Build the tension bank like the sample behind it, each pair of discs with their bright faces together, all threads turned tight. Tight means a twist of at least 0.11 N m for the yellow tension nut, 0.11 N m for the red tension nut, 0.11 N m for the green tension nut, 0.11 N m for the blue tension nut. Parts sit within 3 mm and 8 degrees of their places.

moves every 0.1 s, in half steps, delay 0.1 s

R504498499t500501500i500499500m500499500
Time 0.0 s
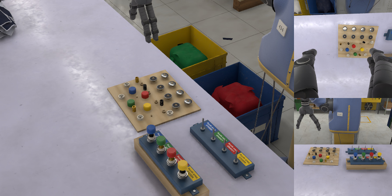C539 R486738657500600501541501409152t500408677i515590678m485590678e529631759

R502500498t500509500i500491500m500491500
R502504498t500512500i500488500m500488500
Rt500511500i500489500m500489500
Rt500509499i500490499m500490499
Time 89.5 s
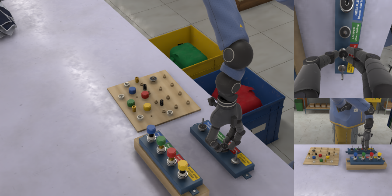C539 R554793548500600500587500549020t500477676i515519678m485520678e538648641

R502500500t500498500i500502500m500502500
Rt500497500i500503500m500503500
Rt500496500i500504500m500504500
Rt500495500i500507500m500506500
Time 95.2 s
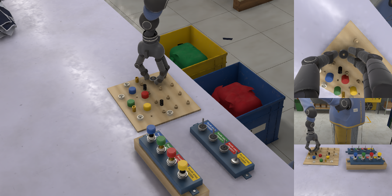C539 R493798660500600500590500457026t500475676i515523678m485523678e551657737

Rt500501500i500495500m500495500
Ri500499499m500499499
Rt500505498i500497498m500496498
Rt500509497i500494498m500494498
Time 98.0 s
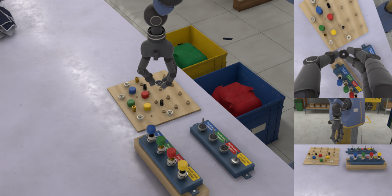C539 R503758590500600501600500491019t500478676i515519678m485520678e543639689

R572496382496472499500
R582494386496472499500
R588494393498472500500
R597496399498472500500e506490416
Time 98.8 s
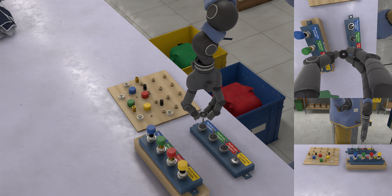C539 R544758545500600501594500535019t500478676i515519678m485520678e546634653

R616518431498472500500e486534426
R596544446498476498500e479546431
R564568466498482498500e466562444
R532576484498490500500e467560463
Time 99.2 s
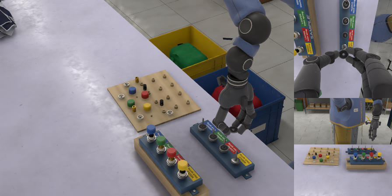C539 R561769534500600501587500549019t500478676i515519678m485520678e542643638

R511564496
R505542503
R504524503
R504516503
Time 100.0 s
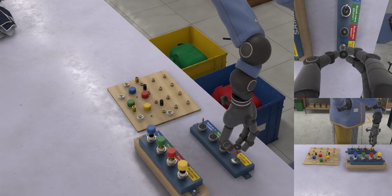C539 R562780534500600500587500549019t500478676i515519678m485520678e539649634

R504502501
R504502503
hold
hold
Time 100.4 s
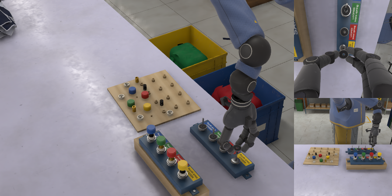C539 R562781534500600500587500549019t500478676i515519678m485520678e539650634

hold
hold
hold
R504496501
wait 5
R504500503
R504504503
R502506500
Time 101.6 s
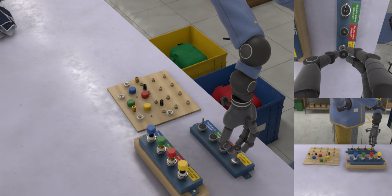C539 R562782534500600500587500549019t500478676i515519678m485520678e539650633

R502506500
R504506501
R504506503
R504512503
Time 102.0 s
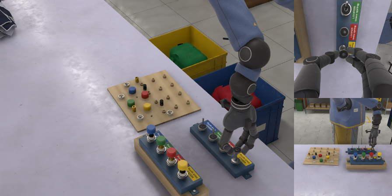C539 R562784534500600500587500549019t500478676i515519678m485520678e538651633

R502520502
R502528500
R502532500
R504530501
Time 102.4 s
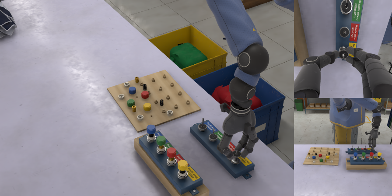C539 R562791534500600500587500549019t500478676i515519678m485520678e538653630

R504522503t500506498i500496498m500495498
R502512502t500502499i500499499m500498499
R502504502t500499500i500501500m500501500
Rt500498500i500502500m500502500
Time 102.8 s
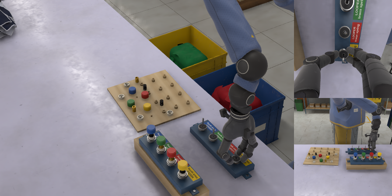C539 R562794534500600500587500549021t500477676i515519677m485520678e537655629

R504498501t500497500i500503500m500503500
Rt500496500i500505500m500504500
Rt500494500i500508500m500507500
Rt500496500
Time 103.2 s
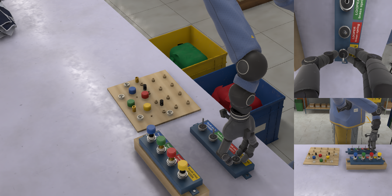C539 R562794534500600500587500549030t500472676i515524678m485525678e537655629

hold
R502490500
R502468500e498498510
R504444501
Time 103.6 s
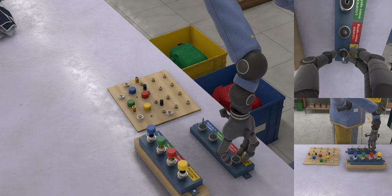C539 R562790534500600500587500549036t500470676i515529678m485529678e537654630

R504428503
R504428501
R502442500
R502458500
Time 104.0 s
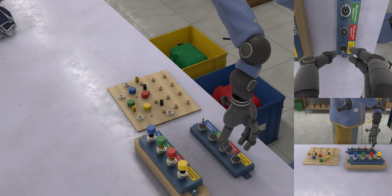C539 R562778534500600500587500549036t500470676i515529678m485529678e539648635

R502472500
R502480500
hold
hold
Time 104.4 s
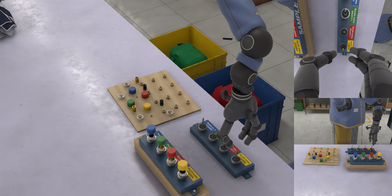C539 R562774534500600500587500549036t500470676i515529678m485529678e541646636

hold
Rt500499501i500501501m500501501
Rt500488505i500512504m500512504
Rt500467507i500530506m500527505
Rt500449502i500551502m500549502
Rt500454497i500550496m500549497
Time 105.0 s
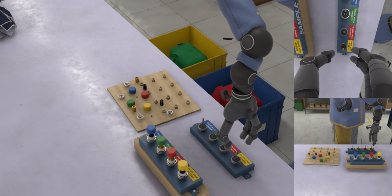C539 R562774534500600500587500549074t500450683i515547683m485546683e541646636

Rt500468494m500532496
Rm500518495
Rt500493497
hold
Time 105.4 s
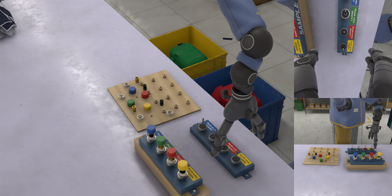C539 R562774534500600500587500549152t500410678i515589678m485587679e541646636

R504490503t500504499i500494500m500495499
R502468502500502500500t500512500i500488500m500488500
R500448502500504500500t500513500i500488500m500488500e501490515
R493438505500506500500t500511500i500489500m500489500
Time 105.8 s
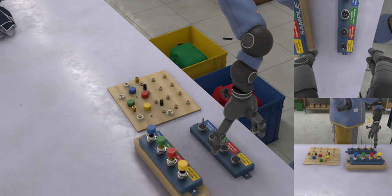C539 R562770534500600500587500549142t500417677i515581678m485581678e541644638

R484442509500508500500t500507500i500489500m500489500
R471450513500514500500t500506500i500489500m500489500
R458462516502520500500t500505500i500489500m500489500
R449478519502526500500t500506500i500489500m500489500
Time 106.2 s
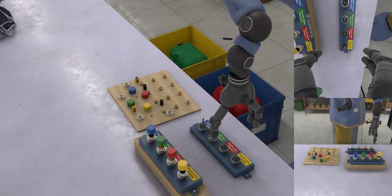C539 R555759537500600500592500539116t500428677i515566678m485566678e542642644

R447492522500530500500t500507500i500489500m500488500
R444498526500532500500t500508500i500489500m500488500
R446496528500534500500t500509500i500488500m500488500
R447496530502536502500t500509499i500488497m500488496e478526526
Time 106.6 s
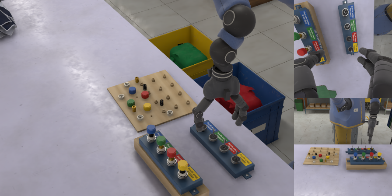C539 R543758541501600500599499517094t500436677i515553678m485553678e538644650

R449498533502538502500t500509500i500488492m500488491e482520527
R451500533502540500500t500509500i500488486m500488485e499498526
R454498538500540500500t500509500i500488485m500488486e500496529
R455496540500540502500t500511495i500489489m500489490e493506533
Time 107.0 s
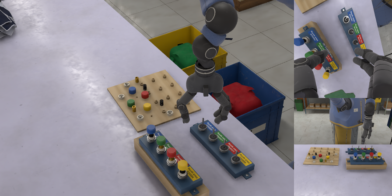C539 R533758547501600500600499492070t500446677i515538668m485538667e537646657

R457496542500540502500t500512490i500490495m500489496e498500532
R458498547502542500500t500512485i500491499m500491499e502496531
R462496548502542500500t500512486i500495500m500495500e495506536
R466498550502542500500t500510491i500495500m500496500e494508540
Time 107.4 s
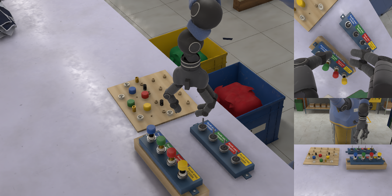C539 R523758557501600500593499463042t500461665i515526660m485526660e536646666

R467498553500542500500t500508496e502496539
R473496556500542502500t500506499e502500541
R477496557502542502500t500505500e506494540
R480498559502540500500e506496540
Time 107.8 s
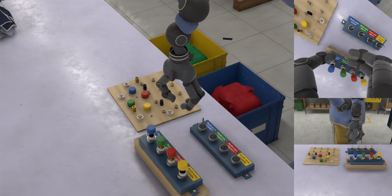C539 R516758568500600499577499436029t500471658i515523660m485523660e537645676

R482496560502540500500t500504499i500498499m500498499e501506545
R486498560502538500500t500503500i500499500m500499500e501508547
R488498561502538500500t500502499i500498499m500498499e510496545
R492496562500538500500t500501500i500501500m500501500e511496547
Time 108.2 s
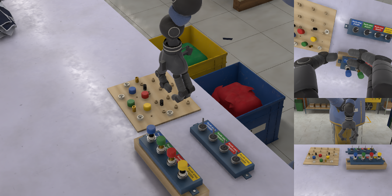C539 R511758580500600500556500417024t500475658i515522660m485522660e539645687

R496496562500536500500i500501500m500501500e515490546
R497498565502534500500t500500501e518490544
R500500563502534500500e511504547
R501508559502532500500
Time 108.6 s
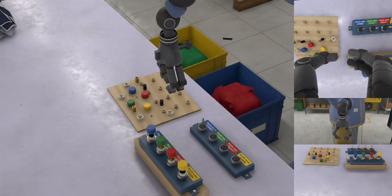C539 R510758594500600500532500405024t500476658i515522660m485523660e542644698

R501516555502528500500
R504534544502524500500
R504548531500522500500
R504556519500518500500
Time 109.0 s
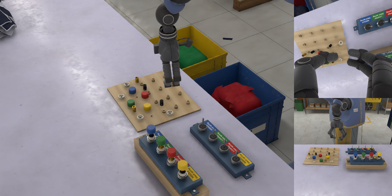C539 R509764604500600500512500401024t500476659i515522660m485523660e540651707

R504558513502514500500
R502560509502512500500
R505560507500508500500
R505560505
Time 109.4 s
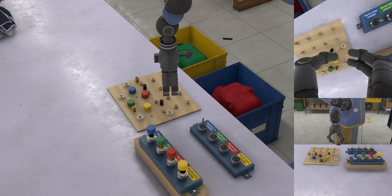C539 R509777607500600500501500400024t500476659i515522660m485523660e536659708

R503556505
R504550503500498500500
R504540499e485522491
R502528498500498502500e489516492
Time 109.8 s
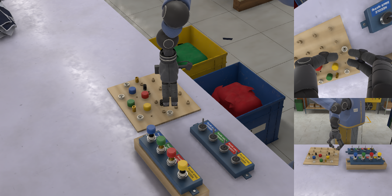C539 R509789607501600500502500400024t500476659i515522660m485523660e532665707

R502516500
R504506501
hold
hold
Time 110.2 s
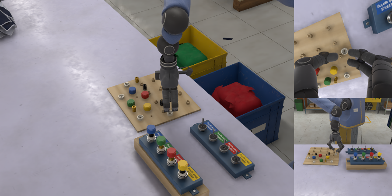C539 R509793607500600500502500400024t500476659i515522660m485523660e531666707

hold
hold
R500512498
R501528496
R501536496
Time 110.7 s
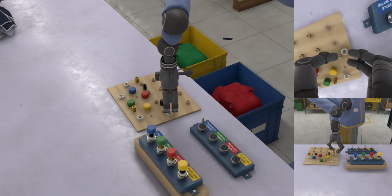C539 R509796606500600500502500400024t500476659i515522660m485523660e530668706

R502530498
R504520501
R504514501
hold
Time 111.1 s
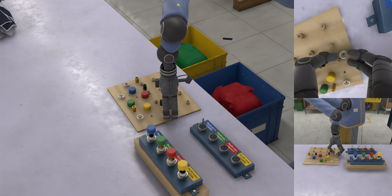C539 R509801606500600500502500400024t500476659i515522660m485523660e528672705

hold
hold
Rt500505500i500495500m500495500
hold
Rt500505500
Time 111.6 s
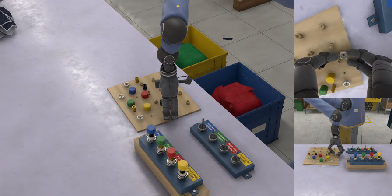C539 R509802606500600500502500400020t500478659i515521660m485521660e528672705

Rt500503500i500495500m500495500
Rt500503500i500495500m500495500
Rt500503500i500495500m500495500
Rt500499500i500499500m500500499
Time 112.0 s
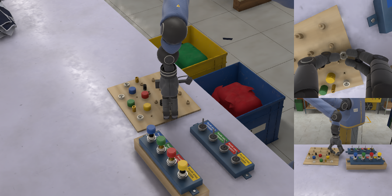C539 R509801606500600500502500400012t500481659i515516661m485515661e528672705

R504498503t500501499i500499499m500499499
Rt500501498i500499498
Rt500503499i500498499m500498500
Rt500502499i500497499
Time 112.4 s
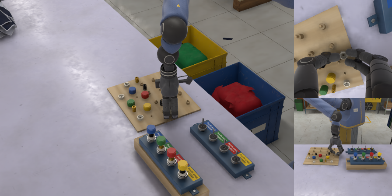C539 R509801606500600500502500400012t500481659i515516661m485515660e528672705

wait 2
R502492500
R502484500500494500500
R502468500500472500500
R504452501500448500500
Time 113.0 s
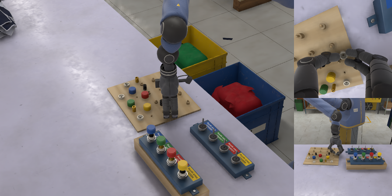C539 R509800606500600500506500400012t500481659i515516661m485515660e529670705

R509428496500428500500e526440493
R514412489498418500500e533426486
R525420476498422500500
R533442468500432500500
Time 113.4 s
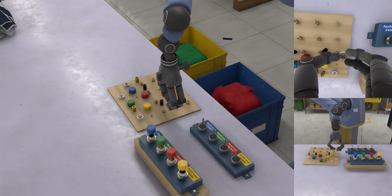C539 R511785604500600500555500417012t500481659i515516661m485515660e536655703

R538456465500438500500
R538460461500438500500
R543470458498438500500
R548482454498436500500
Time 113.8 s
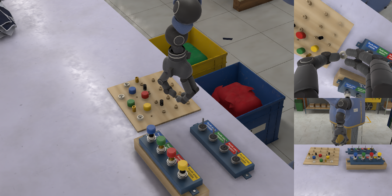C539 R520776595500600500590500456012t500481659i515516661m485515660e540646695

R550490455498436500500
R552494451498432500500e509472445
R558496444498420500500
R563496437498408500500
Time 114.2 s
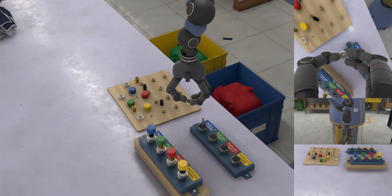C539 R529775586500600500600500498012t500481659i515516661m485515660e542639683

R550502451498418500500
R532510470498440500500
R514516489498468500500
R504516499
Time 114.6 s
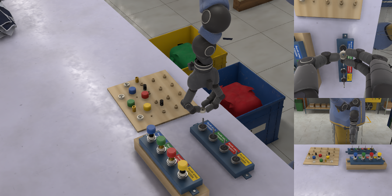C539 R538777576500600501588500548012t500481659i515516661m485515660e544635672

R502512502
R504510503
R504506501
R502504500
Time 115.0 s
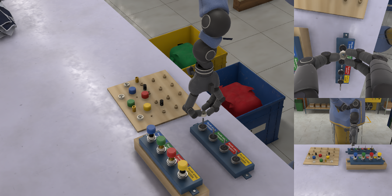C539 R538781576500600500587500550012t500481659i515516661m485515660e543637672

R502502500
R502502500
hold
hold
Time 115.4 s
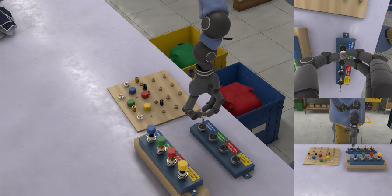C539 R538782576500600500587500550012t500481659i515516661m485515660e543637671

hold
hold
R504498503
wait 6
R502500500
R502502500
R504504501
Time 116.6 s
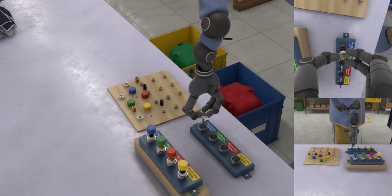C539 R538782576500600500587500550012t500481659i515516661m485515660e542638671

R504504501
R504504503
R502506502
R502516500
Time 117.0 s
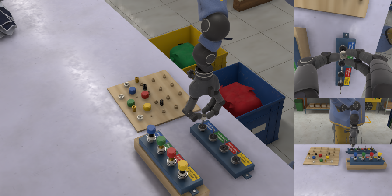C539 R538784576500600500587500550012t500481659i515516661m485515660e542639671

R502526500
R504532501
R504532503t500501500m500498499
R504524503i500499500m500499500
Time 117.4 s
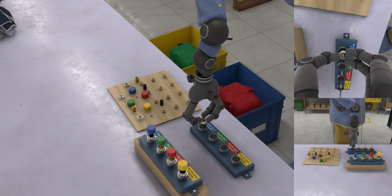C539 R538790576500600500587500550012t500481659i515516661m485515660e539642668

R502514500t500499500i500501500m500501500
Rt500498500i500503500m500503500
R504498501t500496500i500504500m500504500
Rt500495500i500507500m500507500
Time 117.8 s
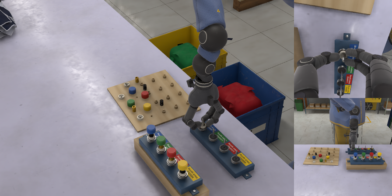C539 R538793576500600500587500550015t500480659i515517661m485516660e538643667

Ri500505500
hold
R502492500
R502468500
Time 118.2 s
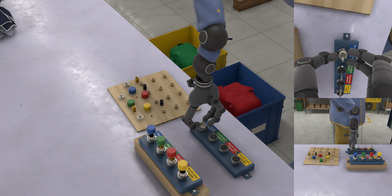C539 R538793576500600500587500550024t500476659i515522661m485522660e538643668

R502440500500502500500
R499420504t500501500
R488416508500504500500
R449434522500512500500e517484540
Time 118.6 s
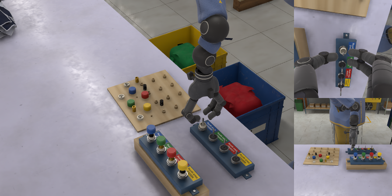C539 R537781577500600500587500549024t500476659i515523661m485523661e543637674

R406460541500520500500e504502544
R382482552500526500500
R375494555502526500500
R375500555502524500500
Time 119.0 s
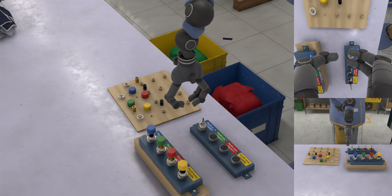C539 R517773585501600499594500535024t500476659i515523661m485523661e543639684

R377502553502522502500
R379514554502522502500
R386530553502520502500
R413554540
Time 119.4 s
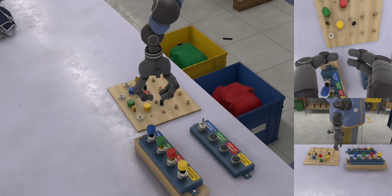C539 R491775596501600500598499520024t500476659i515523661m485523661e539645687

R444566526
R477564514501496504500
R495548505499494504500
R504530501
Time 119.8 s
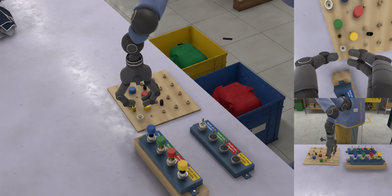C539 R480788600501600500598499519024t500476659i515523661m485523661e534652686

R504518501500498502500
R502508500
hold
hold
